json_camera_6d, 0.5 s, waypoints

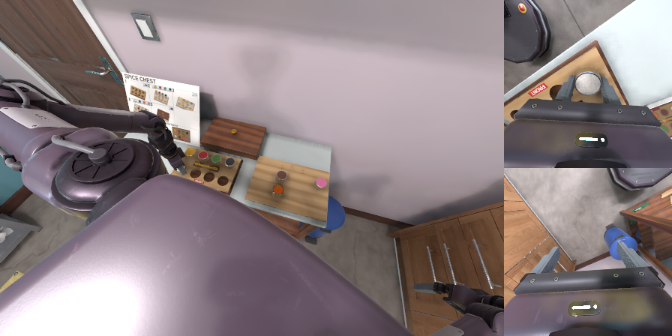R 550 395 488, 0 52 85, -77 -55 34, 110. L -337 1 798, 0 52 85, -60 -69 42, 49. Base. Head 40 58. Camera 726, 0 -52 -85
{"right": {"position": [0.550, 0.395, 0.488], "rotation": [-0.642, 0.653, -0.401, -0.766, -0.547, 0.336], "gripper": 0.110}, "left": {"position": [-0.337, 0.001, 0.798], "rotation": [-0.803, 0.508, -0.312, -0.596, -0.687, 0.415], "gripper": 0.049}, "base": [0.000, 0.000, 0.000], "head": [0.697, 1.021]}

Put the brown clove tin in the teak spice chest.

{"right": {"position": [0.550, 0.395, 0.488], "rotation": [-0.643, 0.654, -0.400, -0.766, -0.547, 0.337], "gripper": 0.110}, "left": {"position": [-0.336, 0.001, 0.799], "rotation": [-0.805, 0.505, -0.310, -0.593, -0.688, 0.419], "gripper": 0.062}, "base": [0.000, 0.000, 0.000], "head": [0.697, 1.021]}
